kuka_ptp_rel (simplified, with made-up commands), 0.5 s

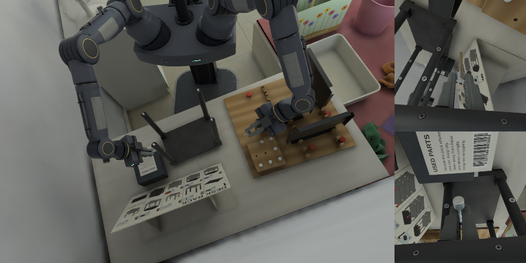R joints -2 65 -5 55 10 71 -117, 599 -111 159, -18 42 -89, -92 -40 0, 5. L joints 15 45 -23 85 52 66 -114, 529 284 194, 24 -72 -66, 82 51 -26, 12. Torso joints 581. Base. Camera 853 252 1092, -34 -17 -93, -5 98 -17

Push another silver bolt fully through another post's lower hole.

R: PTP_REL {A1 0.00, A2 0.08, A3 0.00, A4 -0.16, A5 0.00, A6 0.10, A7 0.03}
R: GRIP(0.3)
L: PTP_REL {A1 7.23, A2 -6.28, A3 2.82, A4 23.74, A5 21.14, A6 0.15, A7 0.96}
L: GRIP(0.3)
